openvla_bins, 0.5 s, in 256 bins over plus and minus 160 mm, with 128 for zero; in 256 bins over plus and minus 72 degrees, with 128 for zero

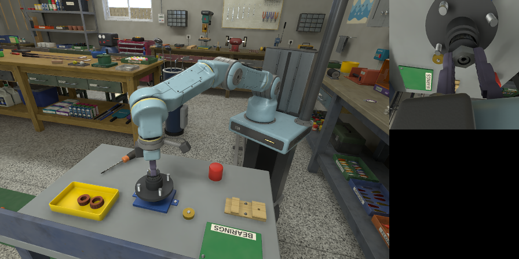R -118 118 591, -3 89 46, -20 -46 87, 24. Camera 505, 3 -89 -46

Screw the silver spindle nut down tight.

133 130 125 129 102 114 128
